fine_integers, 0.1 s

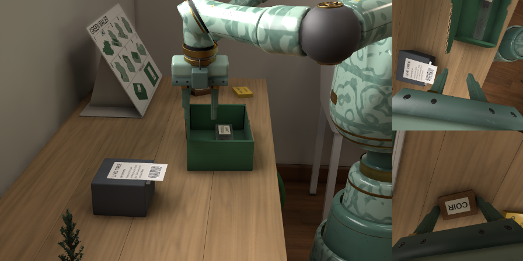R 477 -461 817, 10 -18 -98, -87 -49 0, 88. L 482 219 986, -1 -15 -99, -100 0 1, 45. Base. Camera 483 1293 1391, 1 -92 -38, -100 -1 0
47663,-46126,81690,26114,-15266,2749,8819,48153,21852,98585,21384,-21443,1461,4467,0,0,0

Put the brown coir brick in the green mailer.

47667,-46134,81709,26108,-15259,2740,8519,48155,21871,98584,21384,-21444,1463,4467,-9,12,1
